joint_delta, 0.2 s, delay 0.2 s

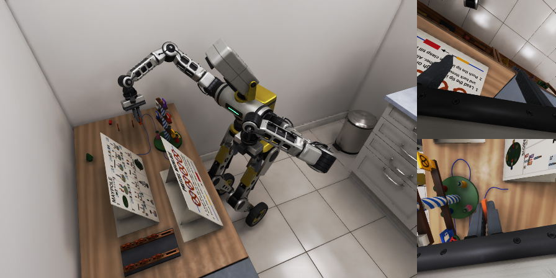R joints -31 130 20 84 -34 74 -82, 459 -352 227, 4 34 -94, 100 -9 1, 5. L joints 133 65 -94 120 125 -111 61, 299 260 314, 0 0 -100, 0 100 0, 110. Torso joints 340. Base. Camera 863 680 1147, -46 -53 -72, -75 66 -1

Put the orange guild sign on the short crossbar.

R684468460558491612559495 B500500500
